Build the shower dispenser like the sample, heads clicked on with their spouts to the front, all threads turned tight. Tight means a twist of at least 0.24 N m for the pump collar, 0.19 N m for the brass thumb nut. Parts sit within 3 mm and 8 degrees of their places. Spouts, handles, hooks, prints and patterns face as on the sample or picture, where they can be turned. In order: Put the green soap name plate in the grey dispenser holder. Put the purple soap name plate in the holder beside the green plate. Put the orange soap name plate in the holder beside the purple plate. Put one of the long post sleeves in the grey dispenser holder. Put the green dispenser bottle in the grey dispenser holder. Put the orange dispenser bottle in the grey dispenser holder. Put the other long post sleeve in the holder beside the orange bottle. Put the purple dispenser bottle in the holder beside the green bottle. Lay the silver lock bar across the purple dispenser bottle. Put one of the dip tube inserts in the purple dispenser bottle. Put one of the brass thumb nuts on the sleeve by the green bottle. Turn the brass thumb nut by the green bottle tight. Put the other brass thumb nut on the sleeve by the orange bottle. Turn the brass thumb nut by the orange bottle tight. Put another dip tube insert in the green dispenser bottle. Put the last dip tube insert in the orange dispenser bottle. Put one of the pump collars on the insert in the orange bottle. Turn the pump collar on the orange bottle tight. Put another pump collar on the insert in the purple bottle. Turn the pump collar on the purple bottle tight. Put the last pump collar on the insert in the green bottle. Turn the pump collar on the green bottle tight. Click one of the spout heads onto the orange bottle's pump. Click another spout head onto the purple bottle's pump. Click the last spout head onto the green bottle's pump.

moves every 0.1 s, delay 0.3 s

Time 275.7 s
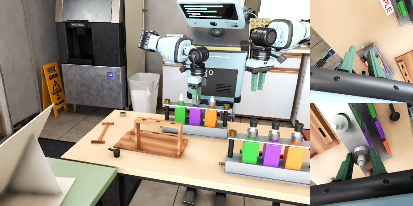C521 R545609544499600499566501575035e491546598 L604588522500600500411500454027e669533564

R499500500500555500506
R500501500500556500500e504490502
R500501500500556500500
R500501500500553500500
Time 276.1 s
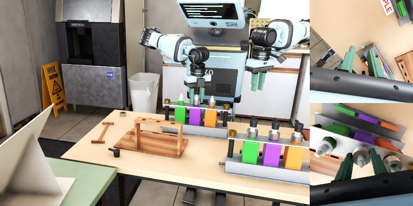C521 R545609544499600500600501507036e492543599 L604588522500600500411500454027e669533564

R499500500500535500500
R499500500500514500500
hold
hold
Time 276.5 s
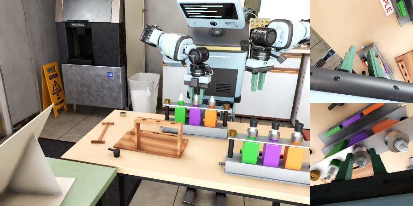C521 R545609544500600500583500445035e494540599 L604588522500600500411500454027e669533564

R500500500500503500514
hold
R500500500
hold
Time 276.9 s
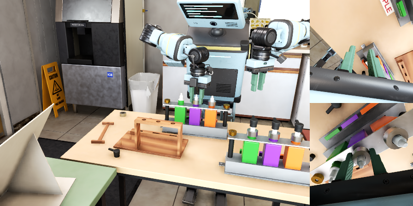C521 R545609544500600500582500443042e494540599 L604588522500600500411500454027e669533564

hold
hold
R500496500
R500492500e502493502
R500485500
